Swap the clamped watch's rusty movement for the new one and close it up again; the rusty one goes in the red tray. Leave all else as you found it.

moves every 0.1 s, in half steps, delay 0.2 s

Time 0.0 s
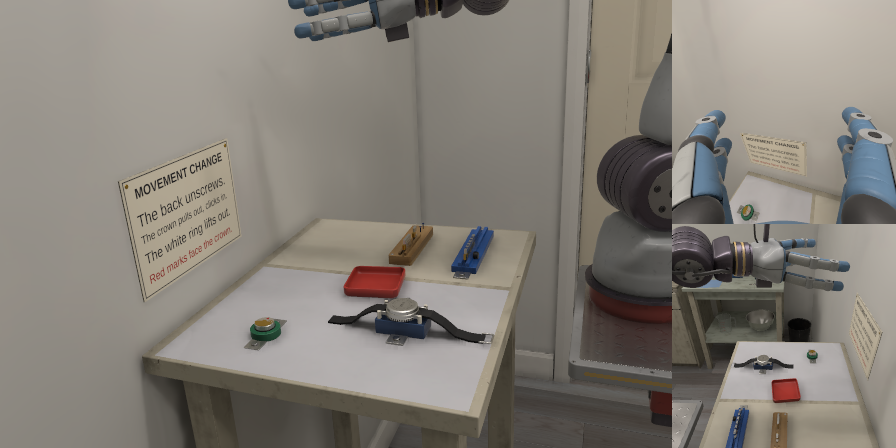C519 R492498476401511507508508599126t518426647i518574647m482574647r482426647e645466474

hold
R499504496500498498500
R493524479499494492500
R487558450501486480500
R485596419503476464500
R492626396503468450500
R508652382506464440500
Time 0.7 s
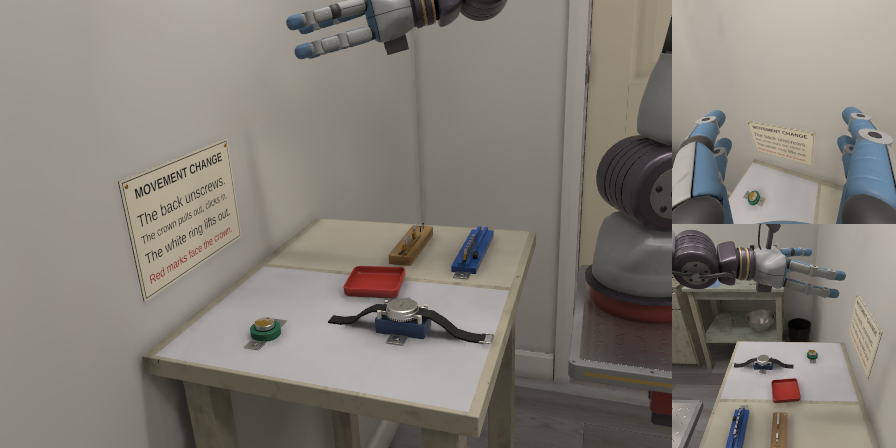C519 R490506469402521501502507600126t518426647i518574647m482574647r482426647e642465474

R531666379511464435500
R554668386515464431500
R571656405521468432500
R580636428523474436500
R575608452523478447500
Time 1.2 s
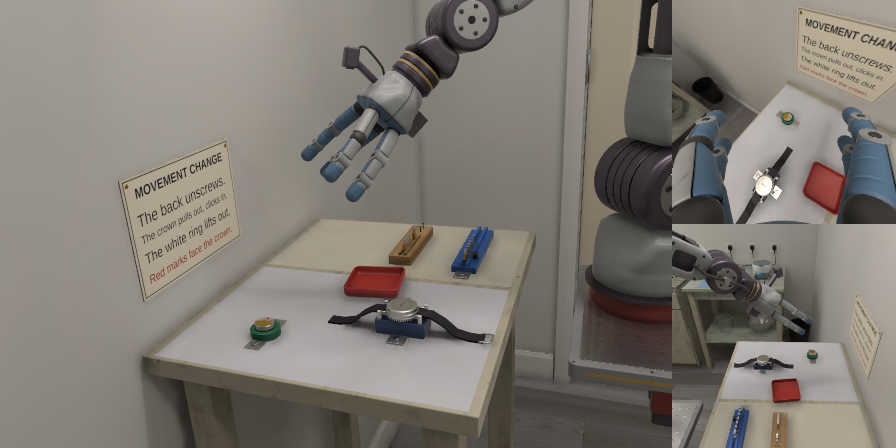C519 R498549439432570479475504597126t518426647i518574647m482574647r482426647e623462475

R563578470520484460500
R542548486514490474500
R521522495
hold
R502502500500500498500
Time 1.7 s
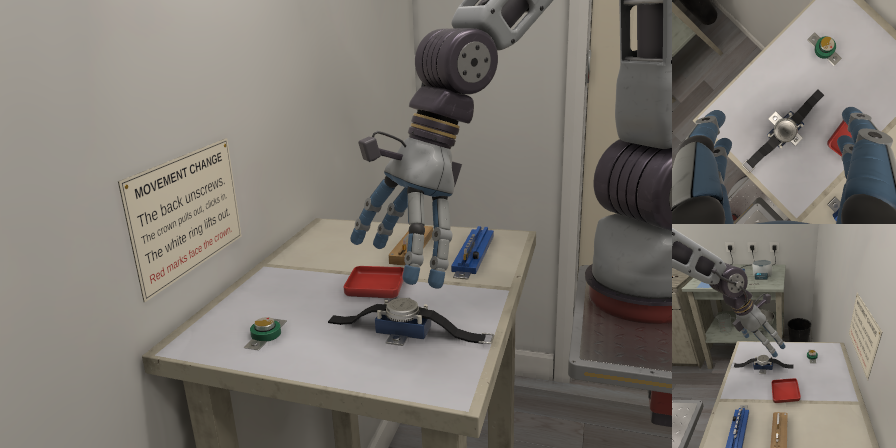C519 R514572430465592485461500592126t518426647i518574647m482574647r482426647e609462470

R500500500
hold
R500500500500504500500t500504500i500496500m500496500r500504500
R500502500500510498500t500507500i500493500m500493500r500507500
R500506500503518494500t500510500i500490500m500490500r500510500
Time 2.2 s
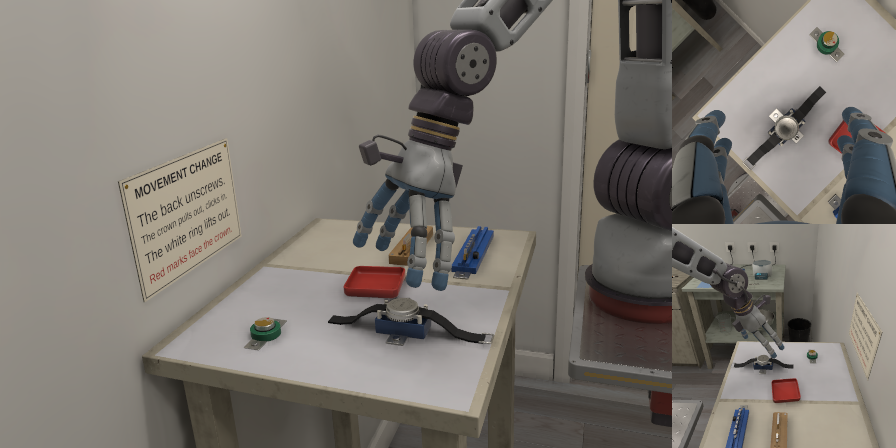C519 R514572430466593486462500592126t518426647i518574647m482574647r482426647e608462469

R498508500503526492500t500510500i500490500m500490500r500510500
R500508500503532492500t500509500i500490500m500490500r500510500
R500510500501536490500t500507500i500489500m500489500r500511500
R500512500501538490500t500505500i500489500m500489500r500511500
R500512500502540488500t500505500i500489500m500489500r500511500
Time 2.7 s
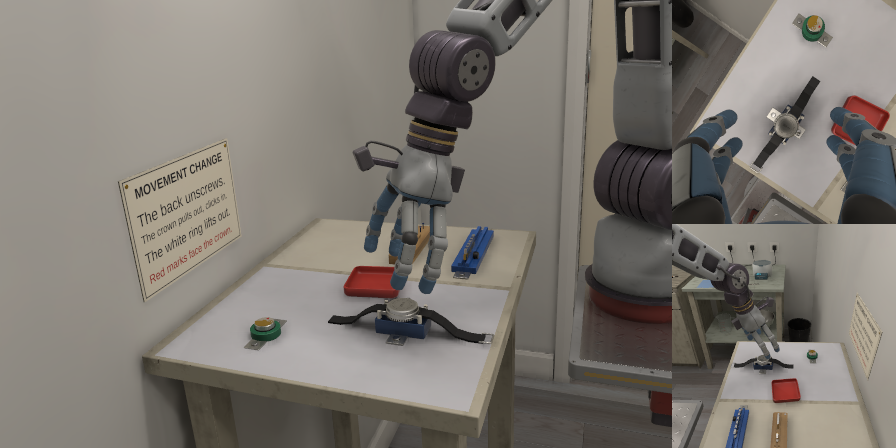C519 R515574430469595494482500598102t518441647i518559647m482559647r482441647e605462468

R500510500502540488500t500506500i500489500m500489500r500511500
R500510500499540490500t500507500i500489500m500489500r500511500
R500512500497540490500t500508500i500489500m500489500r500511500
R500512500497540490500t500509500i500489500m500489500r500511500
R498512500497540490500t500509500i500495500m500495500r500505500
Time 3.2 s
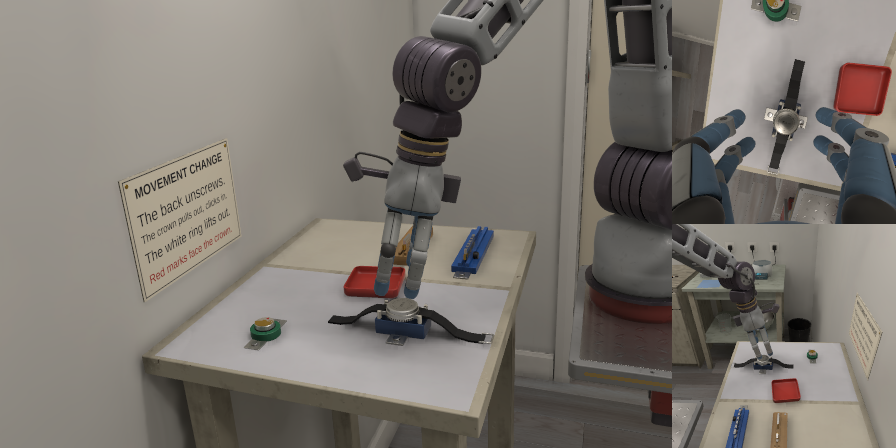C519 R515577430479598504519500598076t518450647i518542647m482542647r482458647e599464464

R500510502495540489500t500509500i500495500m500495500r500505500
R500510502495540489500t500509500i500496500m500496500r500504500
R500512502495540489500t500505500
R500512502493538491500t500505500
R500512502493538491500t500503499i500495499m500495499r500505499
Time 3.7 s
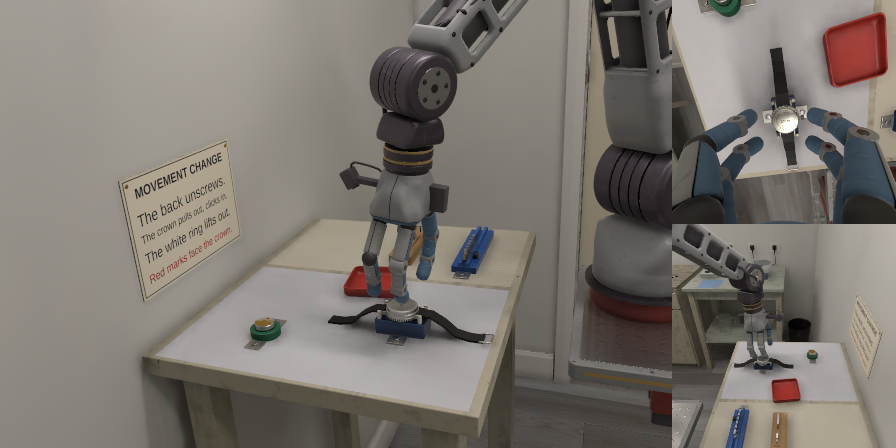C519 R515580431491599506553500585053t518464647i518533647m482533647r482467647e592465461

R500510502493536493500t500509498i500487497m500487497r500513497
R500510502495532495500t500502499i500498499m500498499r500502499
R500506502495526495500t500500501i500503500m500503500r500497500
R500506500497518495500i500507501m500507501r500493501
R500504500498512498500
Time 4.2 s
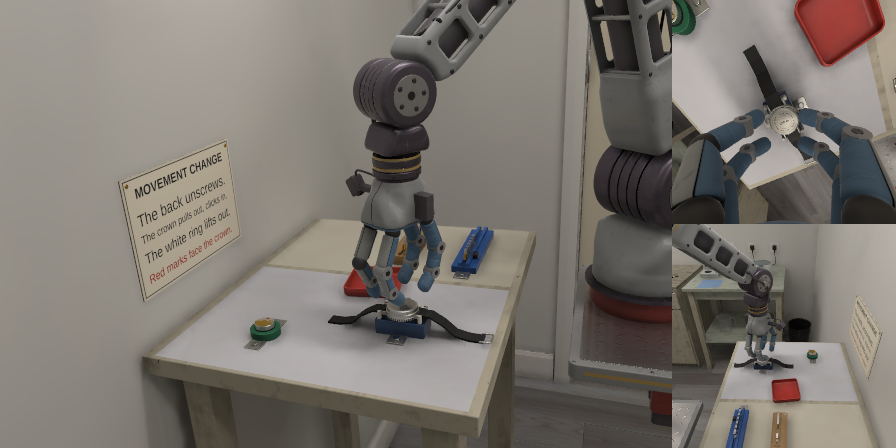C519 R515583431498600502577500563038t518471646i518525645m482525645r482475645e588467461

hold
hold
Rt500502499
R500510500498498500500t500505499i500497500m500497500r500503500
R500518500t500506499i500496500m500496500r500504500
R500520500t500505500i500496500m500496500r500504500
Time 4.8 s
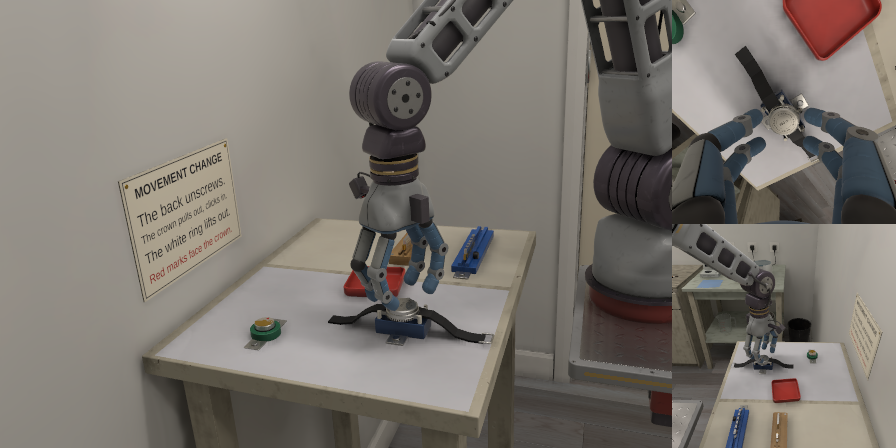C519 R515583431500600501582500558045t518469647i518531646m482531646r482469646e586467461

R500514500t500504500i500496500m500496500r500504500
Rt500504500i500496500m500496500r500504500
R500502500500500502500t500504500i500496500m500496500r500504500
Rt500504500i500496500m500496500r500504500
Rt500504500i500496500m500496500r500504500
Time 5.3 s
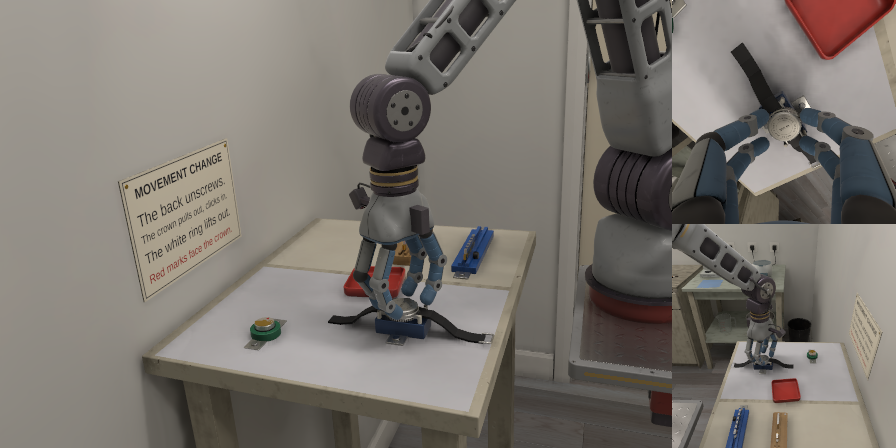C519 R515587431500600500581500558033t518477646i518525646m482525646r482475646e584468460

Rt500504500i500496500m500496500r500504500
Rt500504500i500496500m500496500r500504500
Rt500504500i500496500m500496500r500504500
Rt500504500i500496500m500496500r500504500
Rt500504500i500496500m500496500r500504500
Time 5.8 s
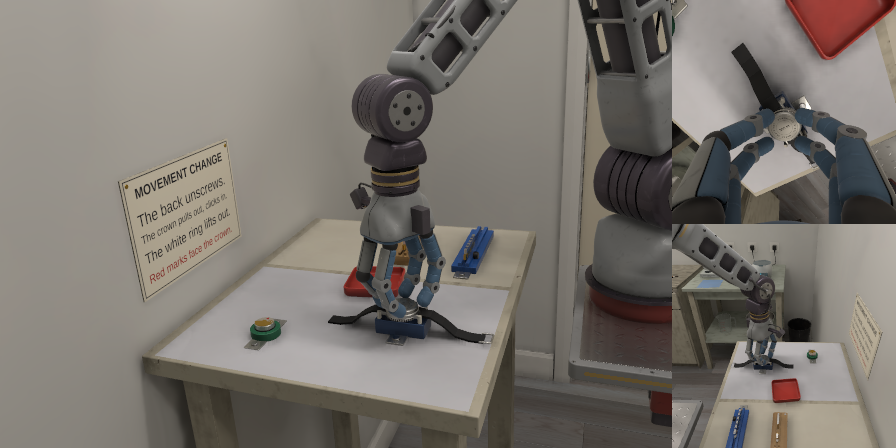C519 R515587431499600500581501558021t518483646i518520646m482520646r482480646e585467460

Rt500505500i500496500m500496500r500504500
Rt500505500i500495500m500499500r500504500
Rt500505500i500495500m500501500r500504500
Rt500502499i500497499m500498499r500501499
Rt500507497i500490496m500490497r500508497
Rt500512494i500482492m500483493r500516493
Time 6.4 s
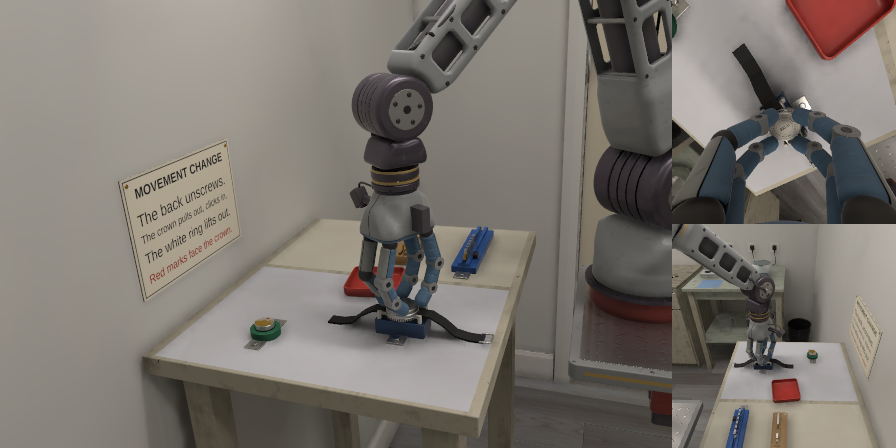C519 R515587431499600500581501558014t519487647i518517647m482517647r482485647e585467460

Rt500515493i500478490m500479491r500520491
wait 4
R500502500500492500500
R500500500500482500500
R500500500500470500500
R498500500500458500500
R498500500500440500500
R498500500500424500500
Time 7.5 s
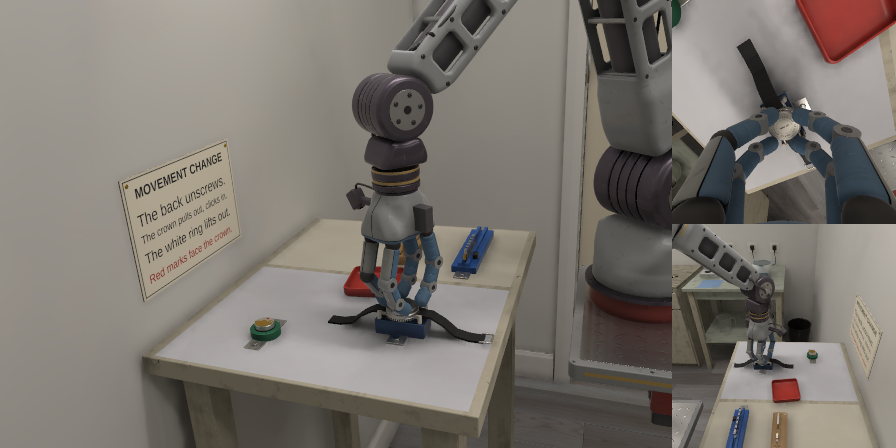C519 R515587431500600500574500567014t520488647i518517647m482515646r482485647e585467460

R498500500498406500500
R498500500498394500500
R498500500500390500500
R498500500500390500500
R498500500498390500500
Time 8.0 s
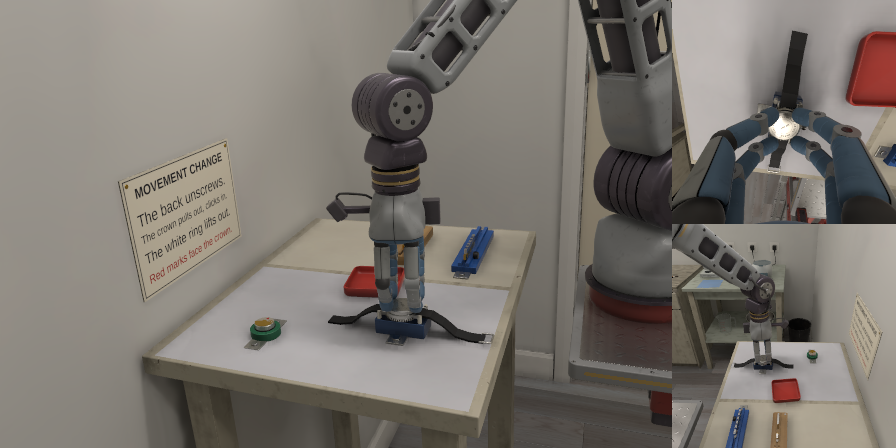C519 R515587431500600500511500599014t520488647i518517647m482515646r482485647e585467460

R498500500498390500500
R498500498498390500500
R498500498500390500500
R498500498500390500500
R498500498498390500500
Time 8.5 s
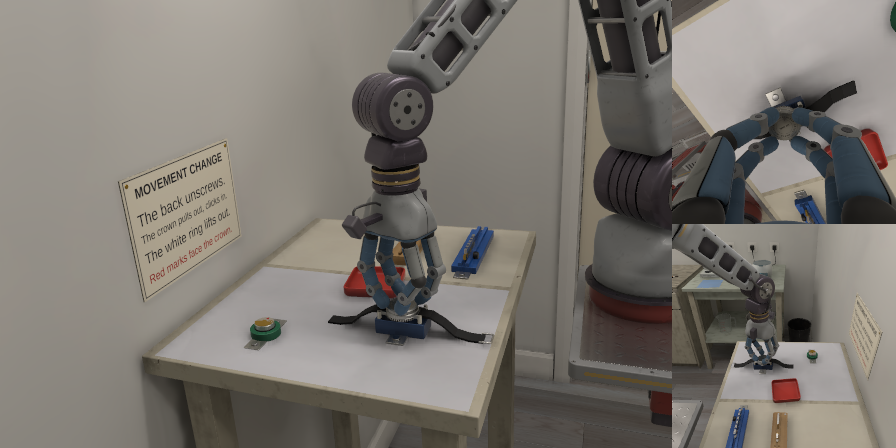C519 R515587431500600500423500564014t520488647i518517647m482515646r482485647e585467460

R500500498498390500500
R500500498500390500500
R500500498500390500500
R500500498500390498500
R500500498500390498500
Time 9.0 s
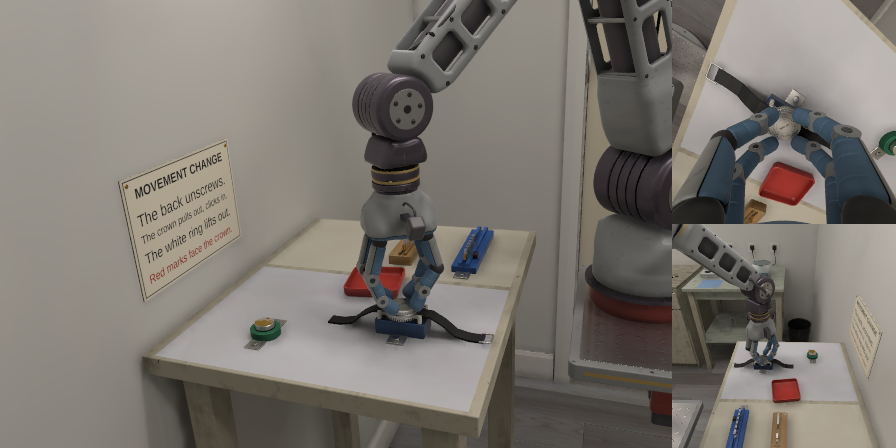C519 R515587431499600500404499471014t520488647i518517647m482515646r482485647e585467460

R500500498500390500500
R502500498498390500500
R502500498500390500500
R502500498500390500500
R502500500500390500500
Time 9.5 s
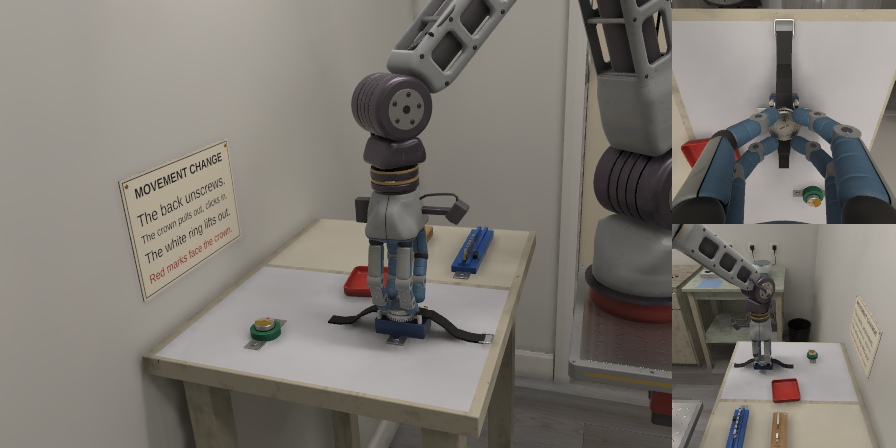C519 R515587431499600499472499404014t520488647i518517647m482515646r482485647e585467460

R502500500500390498500
R502500500500390500500
R502500500500390500500
R500500500500390500500
R500500500500390500500
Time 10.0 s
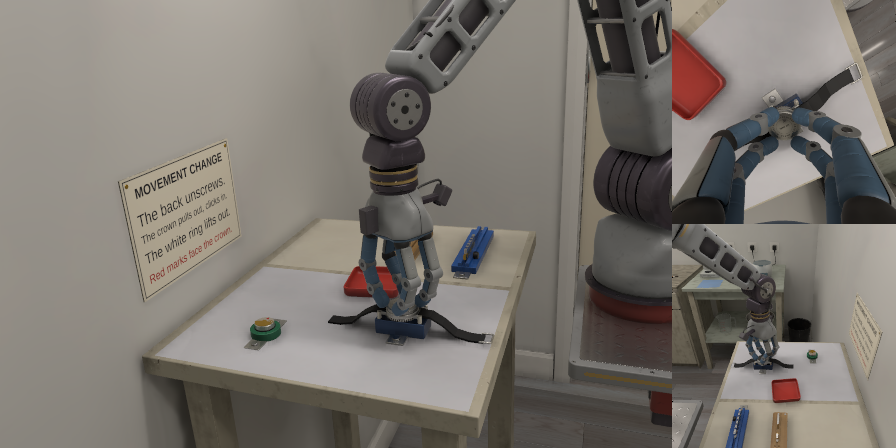C519 R515587431500600499565500424014t520488647i518517647m482515646r482485647e585467460

R500500500500394500500
R500500500500418500500
R500500500500446500500
R500500502500472500500
Rt498512495i500481492m500483493r500517493
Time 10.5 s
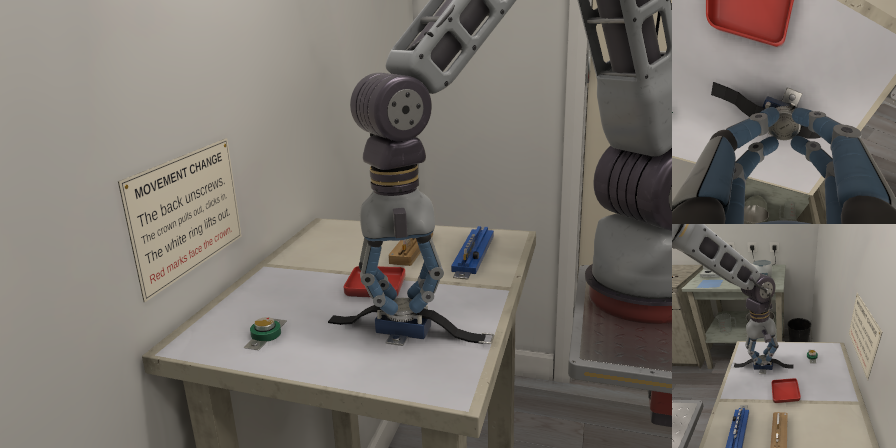C519 R515587431500600500600500505014t520488647i518517647m482515646r482485647e585468460

Rt498511495i500483493m500485494r500515494
Rt498512495i500481492m500483493r500517493
Rt499513494m500482492r500518492
Rt499508496i500486494m500487495r500512495
Rt499499498i500496497m500498498r500502498
Rt499492500i500503499m500505500r500495500
Rt499491500i500504499m500506500r500493500
Rt499491501i500505501m500507501r500493501
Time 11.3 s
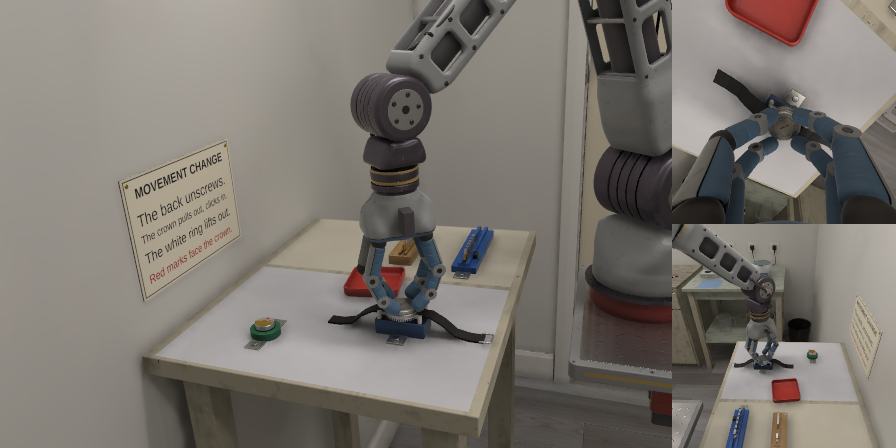C519 R515587431500600500598500518015t520487646i518517646m482515646r482485646e585468460

Rt499497500i500503500m500503500r500496500
Ri500501500m500501500r500499500
R500500498500502500500t500501500
R500498498500516500500
R500498498500534500500
R500498500500564500500
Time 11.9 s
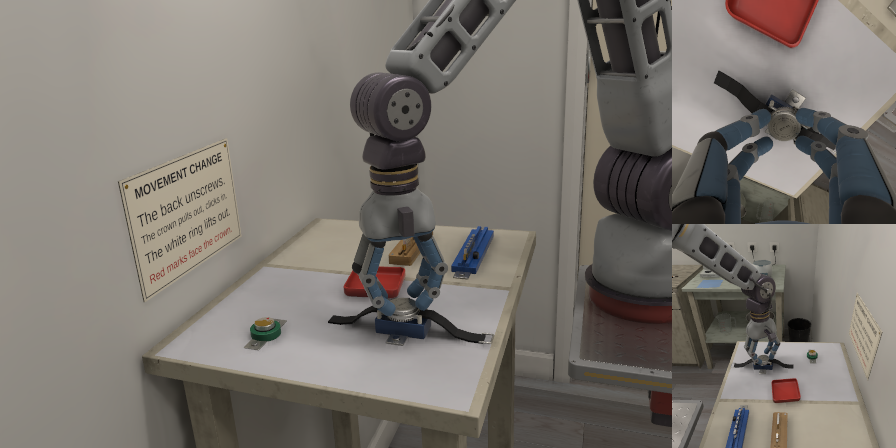C519 R515587431500600500598500517027t518478646i518521646m482521646r482478646e585468460

R500500500500592500500
R500500500500604500500
R500500500500606500500
R498500502500606500500
R498500502500606500500
